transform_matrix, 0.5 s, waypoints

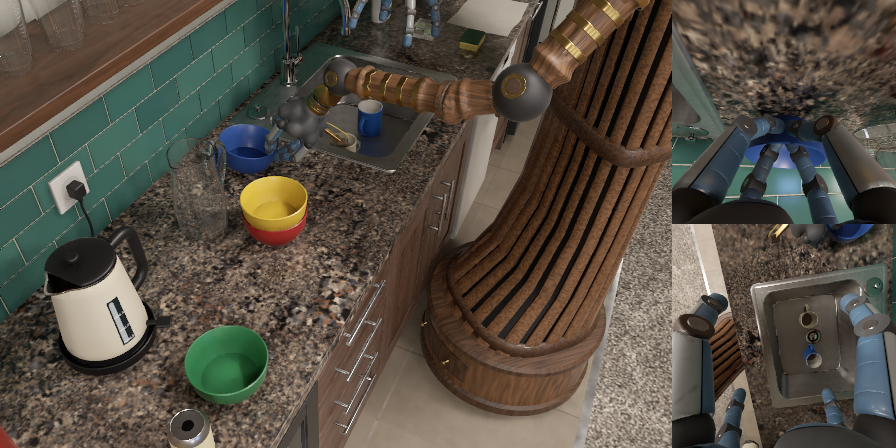R 420 -248 295, 20 15 -97, -13 -98 -17, 195, tips 0 -110 179, 109 0 179, 0 109 179, -109 0 179. L 764 -157 56, 51 -29 -81, -14 90 -41, 5, tips 0 14 177, 15 3 178, 0 -10 179, -12 -1 179. Camera 1047 1095 1012, -24 -68 -69, -94 33 1
right matrix: 0.972 -0.133 0.195 0.420 -0.163 -0.976 0.146 -0.248 0.171 -0.173 -0.970 0.295; gripper: 0.195; thumb: 0.000 -0.110 0.179; index: 0.109 0.000 0.179; middle: 0.000 0.109 0.179; ring: -0.109 0.000 0.179
left matrix: -0.851 -0.141 0.505 0.764 -0.323 0.900 -0.293 -0.157 -0.413 -0.413 -0.812 0.056; gripper: 0.005; thumb: 0.000 0.014 0.177; index: 0.015 0.003 0.178; middle: 0.000 -0.010 0.179; ring: -0.012 -0.001 0.179

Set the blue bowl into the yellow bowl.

right matrix: 0.971 -0.133 0.196 0.419 -0.163 -0.976 0.145 -0.248 0.172 -0.172 -0.970 0.295
left matrix: -0.844 -0.174 0.506 0.762 -0.349 0.897 -0.273 -0.105 -0.407 -0.407 -0.818 0.132; gripper: 0.000; thumb: 0.000 0.007 0.173; index: 0.001 -0.002 0.170; middle: 0.000 0.007 0.168; ring: 0.007 0.001 0.168
